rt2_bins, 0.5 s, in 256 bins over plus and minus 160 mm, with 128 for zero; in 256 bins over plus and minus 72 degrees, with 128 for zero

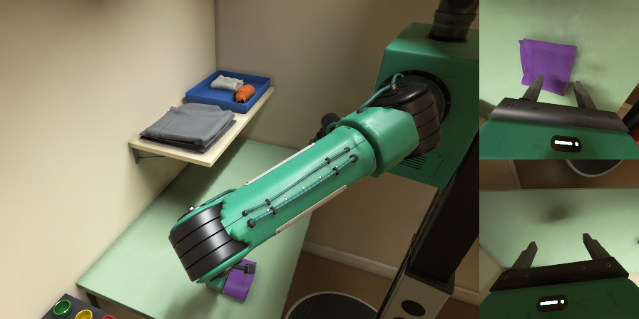R 371 -239 195, 25 8 -96, -34 94 -1, 96. L 402 343 77, 6 -32 -95, -17 93 -33, 64. Base. Camera 53 835 953, 44 -70 -56, -84 -54 2

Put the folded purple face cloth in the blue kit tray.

0 128 128 128 128 128 128 33 128 121 99 132 129 128 108 128 128 128
